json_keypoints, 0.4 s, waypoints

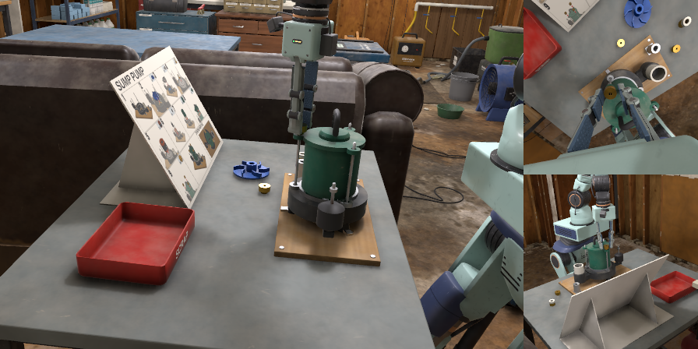R 400 -189 200, 0 -1 -100, -55 -83 0, 34. Base. Camera 572 711 481, -10 -91 -40, -99 9 5
{"arm": {"points": [399.2, -188.7, 319.6, 414.6, -166.9, 199.5, 384.9, -211.8, 199.6]}, "base": [0.0, 0.0, 0.000]}

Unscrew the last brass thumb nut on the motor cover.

{"arm": {"points": [399.3, -188.3, 319.3, 426.7, -188.0, 199.4, 372.9, -189.9, 199.1]}, "base": [-0.1, 0.0, 0.000]}
